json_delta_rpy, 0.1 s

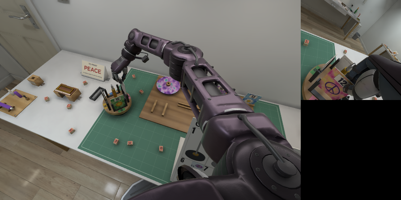R 587 -106 961, -2 9 -100, -13 99 9, 0, tips 12 33 104, 20 44 105, 5 43 105, -9 35 48, -18 34 44. Base. Head -26 54. Camera 118 -34 1428, 53 -26 -81, -44 -90 0

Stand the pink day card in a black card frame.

{"arm": {"position": {"x": -0.3, "y": 0.0, "z": -9.1}, "rotation": {"roll": -0.2, "pitch": 0.2, "yaw": -0.5}}}
